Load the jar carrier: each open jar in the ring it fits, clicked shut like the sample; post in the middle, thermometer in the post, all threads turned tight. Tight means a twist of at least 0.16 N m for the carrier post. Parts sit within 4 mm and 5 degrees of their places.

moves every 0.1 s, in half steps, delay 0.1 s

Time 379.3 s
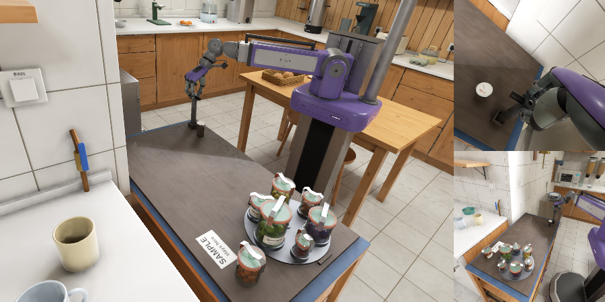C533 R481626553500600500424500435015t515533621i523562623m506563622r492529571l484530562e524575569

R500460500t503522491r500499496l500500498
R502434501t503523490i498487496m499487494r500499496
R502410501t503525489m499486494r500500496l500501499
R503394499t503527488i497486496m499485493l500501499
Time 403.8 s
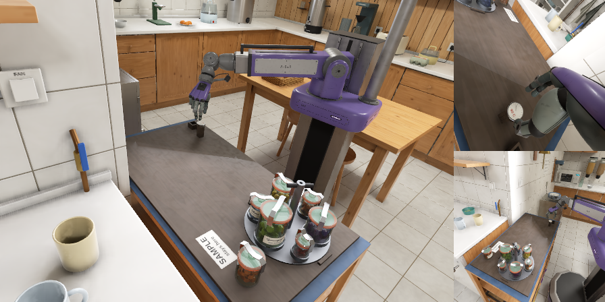C533 R491638533500600499468499405056t516512622i524583623m506583623r491531578l481532570e521585559

hold
hold
hold
R501500498
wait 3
R500512500t499501500i500499500
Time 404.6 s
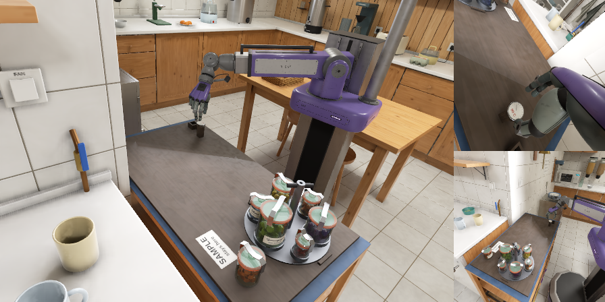C533 R491638533500600500467500405056t516512622i524583623m506583623r491531578l481532570e521585559

R500528500t500508499i500496500m500496500l501500499
R500538500t500501500i500498500m500499500l501501500
R502542501t500504499i500497500m500497500
R502536501t501513498i499492500m500493499r500499496l501500498
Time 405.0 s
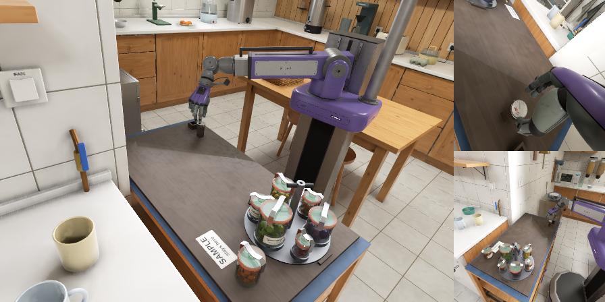C533 R490643533500600500467500405049t515516622i524580623m506581623r491531578l482532570e521589559

R502526501t500499500i500499500m500499500r500499500l500500501
R500512500i500502500m500502500r500500501
Rt499492501
Rt500496500
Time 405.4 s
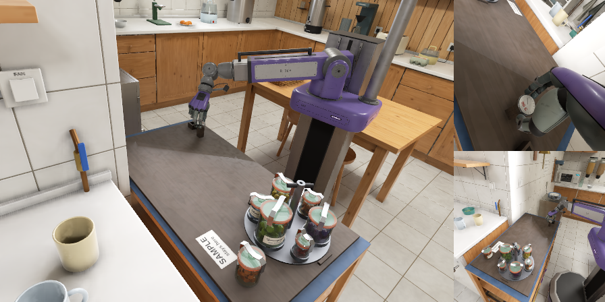C533 R491649533500600500467500405045t515518622i523578623m506579623r491531578l482532570e521594559

Rt500499500
hold
Rt500503500i500497500m500497500
Rt500504500i500495500m500495500
Rt500504500
Ri500495500m500495500
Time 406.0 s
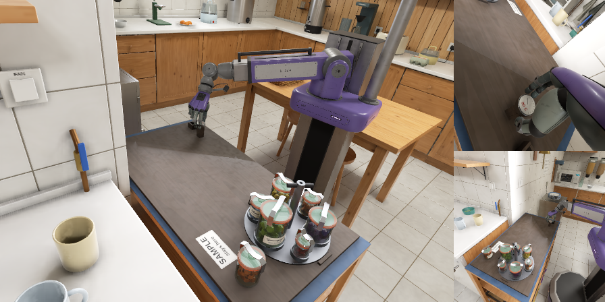C533 R490649533500600500467500405047t515516622i524578623m506578623r491531579l482532571e521594559

Rt500502500i500495500m500496500
Ri500495500m500496500
Rt500502500i500495500m500496500
Rt500504500i500495500m500496500
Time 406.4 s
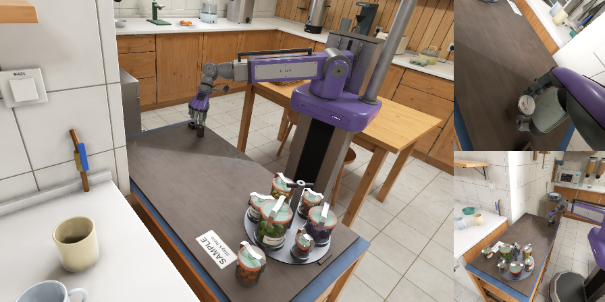C533 R490649533500600500467500405038t515519622i524572623m506573623r491531579l482532571e521594559

Rt500505500i500498500m500496500
Rt499500500i500499500m500496500
Rt500504499i500496499m500499499r500500499
Rt501510498i499493499m500497499r500499497l501500498
Rt501516496i499491498m500495498r500499496l502499496
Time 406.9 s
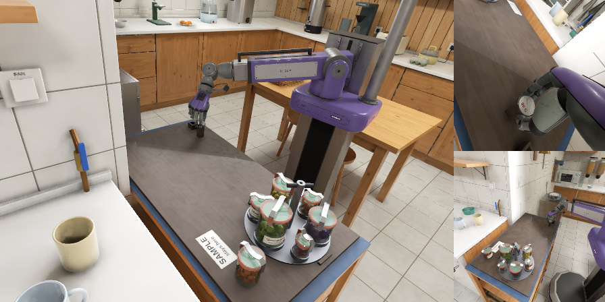C533 R490649533500600500467500405035t515519622i524570623m506569623r491531579l482532571e521594559

Ri499492499r500499496
Ri499491498m500494498r500499496l502499496
Rr500499496l502499496
Rt502515497m500493498r500499496
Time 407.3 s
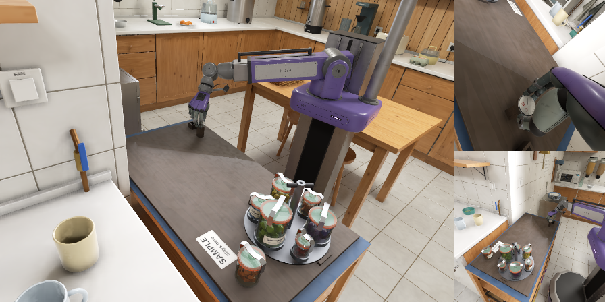C533 R490649533500600500467500405033t515521622i524569623m506569623r492530575l483531566e521594559

Rr500499496l501499496
R501488498r500499496l501500497
R500472500t502516496i499491498r500499496l500500497
R502448501r500499496l500500498
